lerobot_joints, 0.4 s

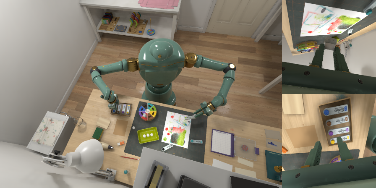R joints 135 81 -108 117 -122 121 -87, 436 -400 931, 0 0 -100, -99 14 1, 38. L joints 93 76 -86 108 -62 51 -105, 534 250 888, 29 -78 -56, 91 3 42, 23. Torso joints 189. Base. Camera 921 -103 2060, -46 -7 -89, 2 100 -9
{"right_j1.pos": 135.1, "right_j2.pos": 80.6, "right_j3.pos": -108.0, "right_j4.pos": 116.7, "right_j5.pos": -122.1, "right_j6.pos": 121.1, "right_j7.pos": -87.2, "right_grip.pos": 35, "left_j1.pos": 92.9, "left_j2.pos": 76.4, "left_j3.pos": -86.2, "left_j4.pos": 108.1, "left_j5.pos": -62.1, "left_j6.pos": 51.1, "left_j7.pos": -104.9, "left_grip.pos": 21, "t1.pos": 188.8, "forward.pos": 0.0, "left.pos": 0.0, "turn_left.pos": 0.0}

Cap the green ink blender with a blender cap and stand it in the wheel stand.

{"right_j1.pos": 135.2, "right_j2.pos": 80.6, "right_j3.pos": -108.0, "right_j4.pos": 116.7, "right_j5.pos": -122.1, "right_j6.pos": 121.1, "right_j7.pos": -87.2, "right_grip.pos": 35, "left_j1.pos": 99.3, "left_j2.pos": 71.3, "left_j3.pos": -87.7, "left_j4.pos": 117.3, "left_j5.pos": -72.6, "left_j6.pos": 54.5, "left_j7.pos": -120.7, "left_grip.pos": 0, "t1.pos": 188.6, "forward.pos": -0.1, "left.pos": -0.1, "turn_left.pos": 0.0}
